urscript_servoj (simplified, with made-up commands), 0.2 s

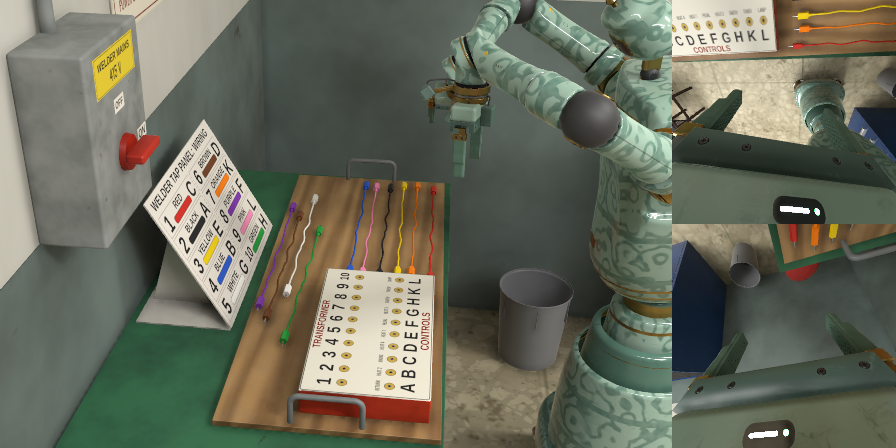R joints 135 21 -120 102 154 -132 27, 475 -212 216, -1 -60 -80, 100 -1 -1, 110. L joints 143 40 -110 101 162 -123 82, 466 223 300, -2 10 -99, -28 -96 -9, 110. Torso joints 257. Base. Camera 548 1768 993, 10 -87 -48, -99 -12 1
right: servoj([2.3503, 0.3730, -2.0879, 1.7815, 2.6898, -2.3059, 0.4722])
right: rq_move(0)
left: servoj([2.4903, 0.7065, -1.9153, 1.7579, 2.8202, -2.1384, 1.4233])
left: rq_move(0)
set_torso([0.257])
set_base([0.000, 0.000, 0.0000])

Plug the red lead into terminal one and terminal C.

right: servoj([2.3529, 0.3732, -2.0880, 1.7815, 2.6919, -2.3068, 0.4718])
left: servoj([2.4564, 0.6270, -1.9602, 1.7710, 2.7596, -2.1519, 1.1232])
